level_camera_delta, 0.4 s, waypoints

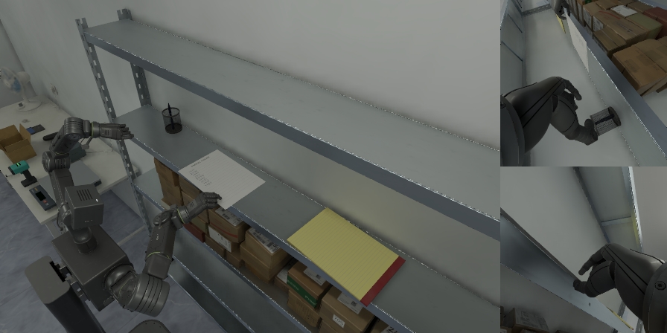R -121 850 815, 84 39 37, 36 -92 16, 4, tips 13 27 103, 14 51 104, 5 37 61, -8 34 55, -18 33 49. L -518 755 1119, 38 44 82, -91 0 42, 26, tips 13 -13 91, 13 -66 91, 5 -37 62, -9 -34 56, -18 -33 50. Camera 2298, 0 64 77, 100 1 0

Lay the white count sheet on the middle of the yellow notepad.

R500500500500500500501t499501501i499502501m500500501r500500500l500500501 L500500500500500500501t500501500i500500500m500500500r500500499l500500499
